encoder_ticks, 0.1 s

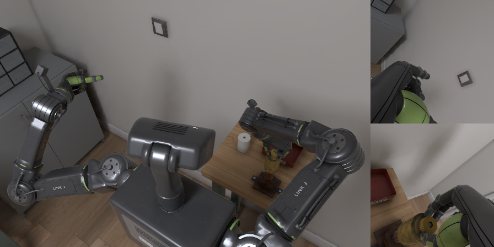R joints 121 17 -118 106 89 -92 137, 462 -110 227, 0 0 -100, 57 -82 0, 22, tips 15 27 124, 24 64 126, 6 64 125, -10 40 61, -21 40 55. L joints 114 129 -46 135 -89 80 -58, 230 486 506, 96 -23 -18, -18 -95 27, 72, tips 15 12 123, 15 -105 124, 6 -43 74, -10 -40 66, -21 -39 60. Torso joints 442. Base. Camera -241 -273 1146, 52 42 -74, 57 -82 -7
3428,2240,700,3259,3062,996,3603,22,15,27,124,24,64,126,6,64,125,-10,40,61,-21,40,55,3348,3520,1523,3580,1035,2962,1388,72,15,12,123,15,-105,124,6,-43,74,-10,-40,66,-21,-39,60,442,0,0,2048

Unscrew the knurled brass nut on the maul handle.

3446,2339,696,3376,2917,1132,3373,7,16,45,119,22,53,122,6,56,122,-10,40,59,-21,40,54,3350,3522,1521,3582,1034,2960,1387,72,15,12,123,15,-106,124,6,-43,74,-10,-40,67,-21,-39,59,443,0,0,2048
